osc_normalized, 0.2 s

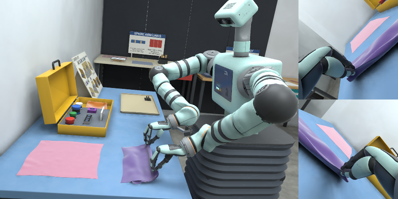R 423 99 41, 40 1 -92, 92 1 40, 0, tips 13 31 105, 18 39 104, 4 40 106. L 421 288 41, 40 0 -91, -91 -2 -40, 0, tips 12 -34 105, 17 -44 106, 4 -42 106. Base. Camera 585 1015 488, -15 -95 -28, -99 13 11

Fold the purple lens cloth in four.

[-0.082, 0.000, -0.034, -0.001, -0.046, 0.001, 1.00, 0.000, 0.000, 0.000, 0.000, 0.000, 0.000, 0.000, 0.000, 0.000, -0.085, 0.001, -0.029, 0.004, -0.044, 0.001, 1.00, 0.000, 0.000, 0.000, 0.000, 0.000, 0.000, 0.000, 0.000, 0.000, 0.000, 0.000, 0.000]
